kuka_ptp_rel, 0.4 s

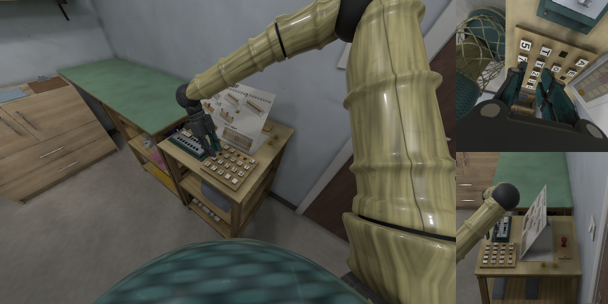R joints 127 12 53 105 -47 -81 20, 593 16 108, -27 -32 -91, 74 -67 1, 29. Torso joints 513. Head -5 46. Camera 131 -7 563, 70 -6 -71, -8 -100 0

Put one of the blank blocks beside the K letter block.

PTP_REL {A1 3.59, A2 5.16, A3 -1.20, A4 12.37, A5 -1.33, A6 4.20, A7 4.55}
SET_torso({t1 1.6})
